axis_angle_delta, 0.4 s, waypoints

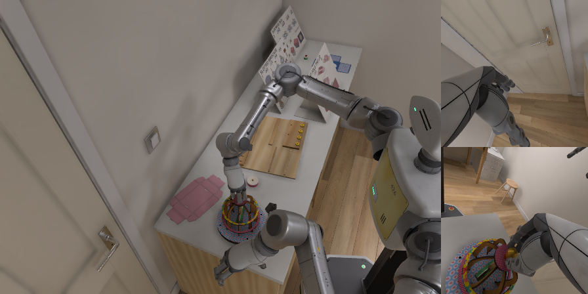R 594 -136 215, 0 -2 -100, -25 97 -2, 17, tips 16 33 134, 26 66 135, 7 67 135, -11 44 64. L 568 249 414, 0 0 -100, -96 -29 0, 104, tips 9 10 133, 25 -112 135, 6 -113 135, -11 -113 131. Base. Camera 531 625 1310, 11 -68 -73, -99 -8 -7

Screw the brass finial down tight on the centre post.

right position: 0.1 0.0 0.0; rotation: 0.02 -0.02 -1.00 29.9; gripper: 0.2; thumb: 0.2 2.7 -1.0; index: -0.3 -1.1 -0.4; middle: -0.1 -1.4 -0.6; ring: 0.0 0.1 -0.3
left position: 0.1 0.1 0.0
base: 0.0 0.0 0.0
